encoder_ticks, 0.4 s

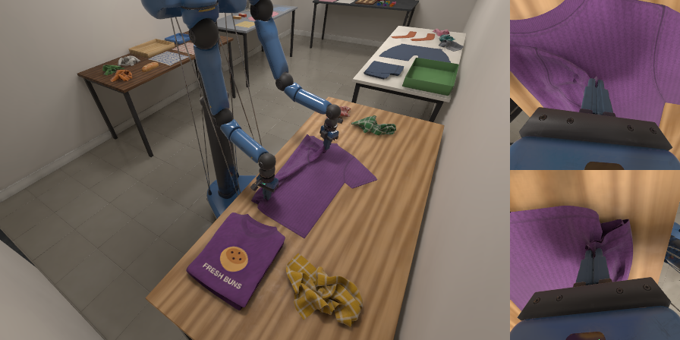R joints 16 2 80 0 -82 -106, 425 -314 831, 0 -1 -100, -100 0 0, 5. L joints -9 20 64 0 -83 -109, 542 143 872, 0 0 -100, 88 -47 0, 3. Torso joints 835. Base. Camera 858 -1035 1798, -41 60 -68, 84 54 -4
2227,2069,2957,2045,1120,845,5,1947,2270,2775,2049,1100,806,3,835,0,0,2048

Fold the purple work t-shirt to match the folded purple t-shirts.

2240,2044,3028,2051,1075,832,3,1947,2270,2775,2049,1100,806,0,835,0,0,2048
